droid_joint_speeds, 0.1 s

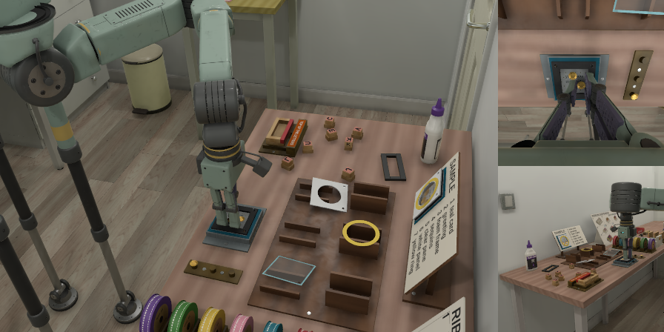R joints -58 97 94 128 87 82 -69, 605 -36 732, 0 0 -100, 0 -100 0, 13. Torso joints 561. Base. Camera 906 -689 1391, -29 74 -61, 95 31 -7

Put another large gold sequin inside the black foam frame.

[0.00, 0.00, 0.00, 0.00, 0.00, 0.00, 0.00, 0.81, 0.000, 0.000, 0.000, 0.00]
